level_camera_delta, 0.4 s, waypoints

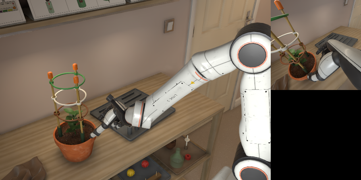R -149 715 882, -72 69 6, 15 6 99, 68, tips 21 5 176, 21 127 178, 9 62 105, -14 57 93, -31 56 84. Camera 887, 1 52 85, 100 -1 0

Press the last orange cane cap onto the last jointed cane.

R503604471508532500499t501501500i500500500m500500500r500500500l500500500
